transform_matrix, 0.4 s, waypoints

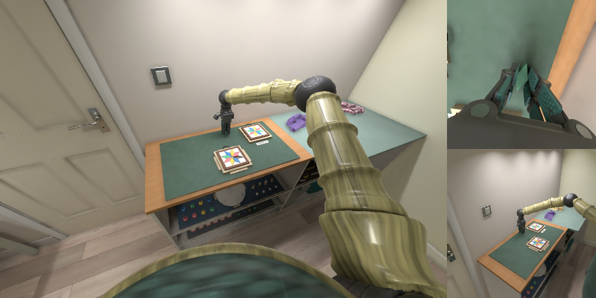R 951 -146 43, 0 0 -100, 100 9 0, 21. Base. Camera 133 -13 642, 73 -10 -68, -14 -99 0
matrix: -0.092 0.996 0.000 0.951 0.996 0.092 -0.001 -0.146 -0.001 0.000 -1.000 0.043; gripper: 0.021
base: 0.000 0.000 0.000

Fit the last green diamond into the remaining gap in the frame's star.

matrix: -0.066 0.998 -0.001 0.922 0.998 0.066 -0.015 -0.149 -0.015 -0.002 -1.000 0.079; gripper: 0.017
